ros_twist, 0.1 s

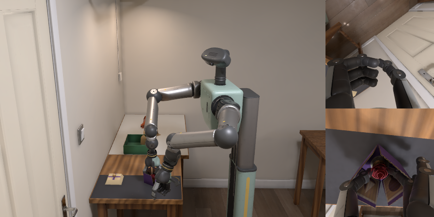R 452 1 39, -2 -6 -100, -100 -4 2, 28, tips 0 -24 145, 23 87 141, 0 22 147, -23 87 140. L 467 400 156, 40 14 -91, 61 69 38, 0, tips 0 0 145, 23 -11 108, 0 -11 108, -23 -11 108. Base. Camera 569 1810 1073, -9 -95 -31, -99 10 0

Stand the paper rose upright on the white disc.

right_twist: {linear: {x: 0.000, y: -0.004, z: -0.027}, angular: {x: 0.00, y: 0.00, z: 0.00}}
right_gripper: {position: 0.013}
right_thumb: {thumb_x: 0.000, thumb_y: 0.000, thumb_z: 0.000}
right_index: {index_x: 0.000, index_y: 0.000, index_z: 0.000}
right_middle: {middle_x: 0.000, middle_y: 0.000, middle_z: 0.000}
right_ring: {ring_x: 0.000, ring_y: 0.000, ring_z: 0.000}
left_twist: {linear: {x: 0.000, y: 0.000, z: 0.000}, angular: {x: 0.00, y: 0.00, z: 0.00}}
left_gripper: {position: 0.000}
left_thumb: {thumb_x: 0.000, thumb_y: 0.000, thumb_z: 0.000}
left_index: {index_x: 0.000, index_y: 0.000, index_z: 0.000}
left_middle: {middle_x: 0.000, middle_y: 0.000, middle_z: 0.000}
left_ring: {ring_x: 0.000, ring_y: 0.000, ring_z: 0.000}
cmd_vel: {linear: {x: 0.000, y: 0.000}, angular: {z: 0.00}}
